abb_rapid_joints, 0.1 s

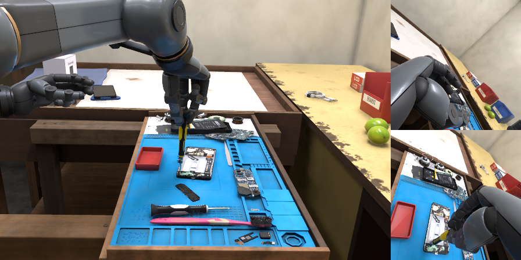R joints 67 56 -60 89 80 -52 6, 700 -138 129, 4 4 -100, 77 63 5, 4, tips 17 35 123, 24 55 124, 6 56 124, -14 43 56. L joints 121 12 -128 114 -144 100 61, 539 25 150, 89 -45 -6, -46 -89 -5, 42, tips 17 -17 124, 26 -76 124, 6 -75 124, -13 -41 66. Torso joints 502. Camera 451 -746 353, 39 85 -36, 91 -40 3
T_ROB_R: MoveAbsJ [66.5,56.0,-59.9,88.5,79.9,-51.9,6.4], vmax, fine, tool0;
T_ROB_R: g_MoveTo 3.6;
T_ROB_R: Set_thumb [16.7,35.2,122.8];
T_ROB_R: Set_index [24.2,55.0,124.4];
T_ROB_R: Set_middle [5.6,55.7,124.2];
T_ROB_R: Set_ring [-13.5,42.6,56.0];
T_ROB_L: MoveAbsJ [121.0,12.4,-127.9,114.2,-143.5,99.8,60.7], vmax, fine, tool0;
T_ROB_L: g_MoveTo 41.9;
T_ROB_L: Set_thumb [17.0,-17.5,123.6];
T_ROB_L: Set_index [26.2,-76.3,124.5];
T_ROB_L: Set_middle [5.6,-75.5,124.0];
T_ROB_L: Set_ring [-13.1,-40.5,66.4];
Set_torso [502.1];

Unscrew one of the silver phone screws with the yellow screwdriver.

T_ROB_R: MoveAbsJ [68.0,50.3,-54.7,75.3,98.6,-60.5,-28.8], vmax, fine, tool0;
T_ROB_R: g_MoveTo 0.0;
T_ROB_R: Set_thumb [17.7,45.1,119.8];
T_ROB_R: Set_index [24.2,50.8,123.5];
T_ROB_R: Set_middle [5.6,49.7,121.7];
T_ROB_R: Set_ring [-13.4,42.6,55.9];
T_ROB_L: MoveAbsJ [121.0,12.4,-127.9,114.2,-143.5,99.7,60.6], vmax, fine, tool0;
T_ROB_L: Set_thumb [17.1,-17.3,123.4];
T_ROB_L: Set_index [26.6,-76.1,124.4];
T_ROB_L: Set_ring [-13.3,-40.5,66.5];
